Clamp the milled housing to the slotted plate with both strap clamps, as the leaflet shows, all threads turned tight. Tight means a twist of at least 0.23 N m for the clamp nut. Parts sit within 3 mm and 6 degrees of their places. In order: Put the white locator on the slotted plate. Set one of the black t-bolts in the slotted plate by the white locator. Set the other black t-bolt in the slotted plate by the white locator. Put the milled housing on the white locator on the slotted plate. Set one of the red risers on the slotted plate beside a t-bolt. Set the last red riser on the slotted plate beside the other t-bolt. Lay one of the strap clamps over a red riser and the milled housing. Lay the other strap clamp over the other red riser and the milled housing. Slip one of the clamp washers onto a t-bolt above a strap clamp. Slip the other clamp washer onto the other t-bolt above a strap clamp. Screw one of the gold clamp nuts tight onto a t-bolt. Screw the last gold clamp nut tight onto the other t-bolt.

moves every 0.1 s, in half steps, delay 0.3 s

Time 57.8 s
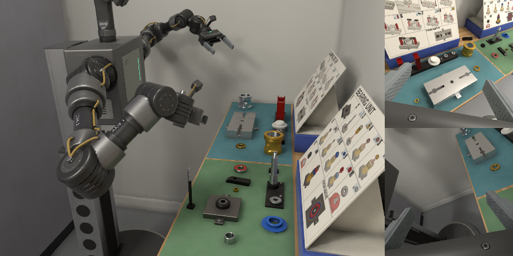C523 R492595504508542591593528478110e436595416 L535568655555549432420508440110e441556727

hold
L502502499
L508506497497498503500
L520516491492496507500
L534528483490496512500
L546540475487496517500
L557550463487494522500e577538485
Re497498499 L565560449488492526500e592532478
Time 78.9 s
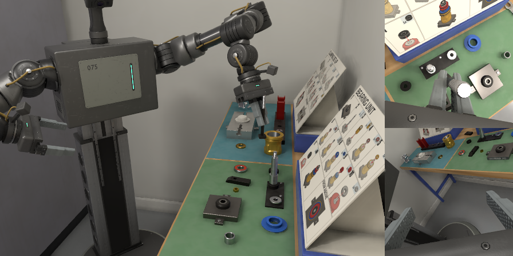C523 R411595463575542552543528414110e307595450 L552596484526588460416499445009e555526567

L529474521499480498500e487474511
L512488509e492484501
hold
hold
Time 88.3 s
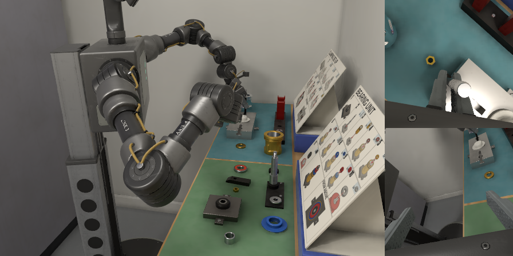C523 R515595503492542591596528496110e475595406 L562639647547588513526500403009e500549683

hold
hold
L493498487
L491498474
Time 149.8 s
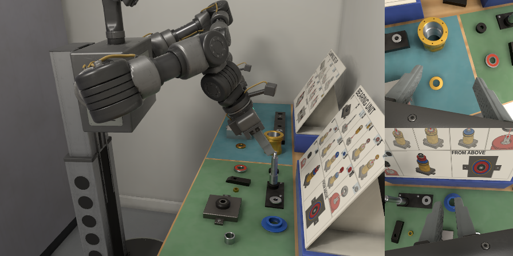C523 R545596436554584501502500400018e460543398 L546613558536587466432500427085e529527637

L491528422500538500500
L489532415500538500500
L484534408500540500500e515532431
L483532411500540500500e512530432
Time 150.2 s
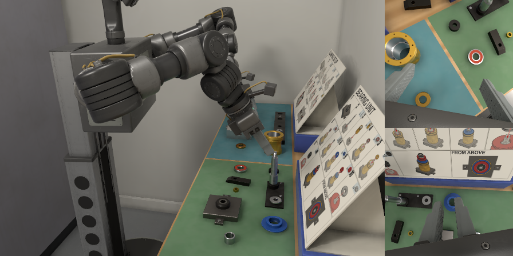C523 R545596436555584501502500400018e460543398 L545618543524588458414500450100e533533630

L481530418499538498500e508530433
L483528428497538499500e504526441
L481526437498538501500e501524444
L482522445500540500500
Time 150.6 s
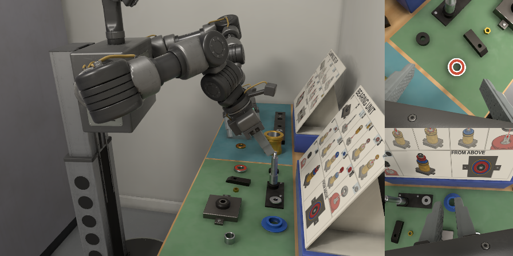C523 R545596436555584501502500400018e460544398 L542625524511588453403500477100e536541616

L484522448500540500500
L484522450500538500500
L483520453500538500500
L484522455500538500500
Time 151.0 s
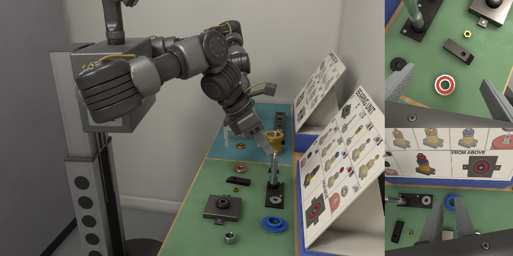C523 R545596436555584501502500400018e460544398 L539630511498588452400500505100e537546604

L485528459500534500500
L489534470500522500500
L493536481500510500500
L495526491
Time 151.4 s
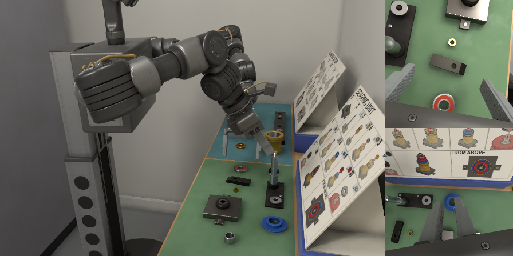C523 R545596436555584501502500400018e460544398 L535635501484588455406500533100e535549591

L499514496
hold
hold
hold
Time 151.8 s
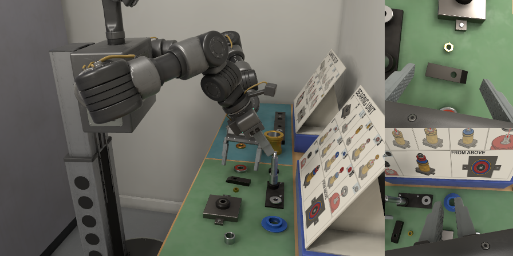C523 R545596436554584501502500400018e460544398 L534641497481588456408500540100e534554584

L497518499
L494536496499502498496
L494542494
L497534492500500500493
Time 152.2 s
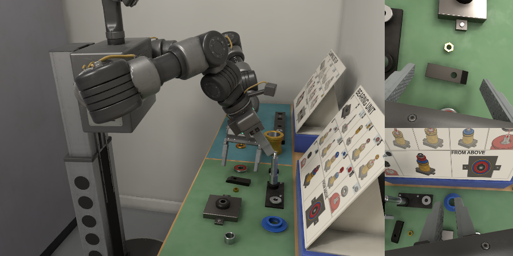C523 R545596436555584501502500400018e460544398 L534642497481588456408500540100e534555584

L497530492
L497526492
L497518497
hold
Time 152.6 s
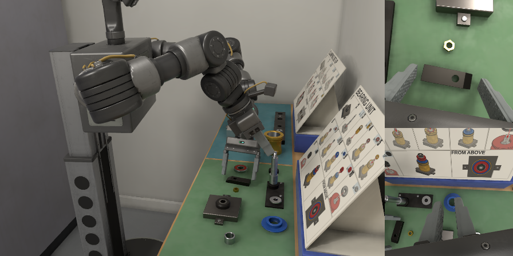C523 R545596436554584501502500400018e460544398 L533650495481588456409500540093e533560582

hold
L501498502500500500497
hold
L500500500
L500500500500500500460
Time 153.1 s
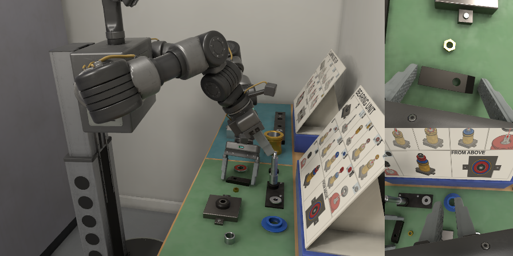C523 R545596436555584501502500400018e460544398 L533653495481588456409500540093e533563580

L500500500500500500460
L500500500500500500490
L500500500500498500490
L500500500500498500490
